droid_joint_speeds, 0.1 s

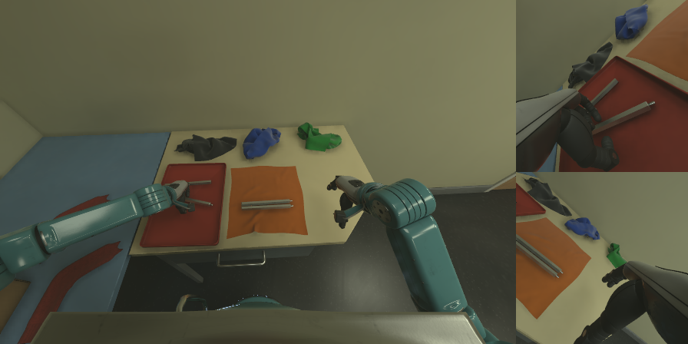R joints 3 22 -12 138 9 -95 24, 382 -223 953, 0 0 -100, 100 0 0, 96, tips 15 -12 123, 21 106 124, 4 106 125. L joints 38 50 -69 103 16 -58 71, 463 259 820, -1 0 -100, -100 -9 1, 19, tips 17 -23 107, 17 -70 108, 6 -44 74. Torso joints 378. Base. Head 0 52. Camera 121 0 1428, 62 0 -78, 0 -100 0

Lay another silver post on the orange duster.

[0.00, 0.00, 0.00, 0.00, 0.00, 0.00, 0.00, 0.00, 0.000, 0.000, 0.000, 0.000, 0.000, 0.000, 0.000, 0.000, 0.000, 0.01, -0.02, 0.02, -0.06, -0.02, 0.05, -0.01, 0.81, 0.000, 0.000, 0.000, 0.000, 0.017, 0.002, 0.000, 0.000, 0.000, 0.000, 0.000, 0.000, 0.00, 0.00, 0.00]
